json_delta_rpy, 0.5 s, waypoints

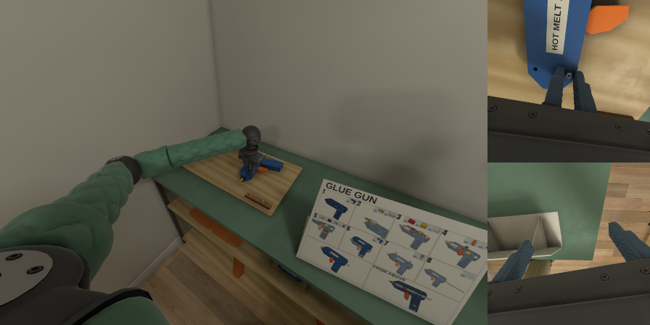R 645 -560 1167, 0 0 -100, 0 -100 0, 110. L 776 224 857, 0 0 -100, -26 -97 0, 15. Base. Head 20 40. Camera 142 26 1481, 71 26 -65, 34 -94 0

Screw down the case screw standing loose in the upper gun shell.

{"right": {"position": {"x": 0.2, "y": 0.0, "z": 0.0}}, "left": {"position": {"x": 0.0, "y": 0.2, "z": -0.6}, "rotation": {"roll": 0.1, "pitch": 0.1, "yaw": 64.4}}}
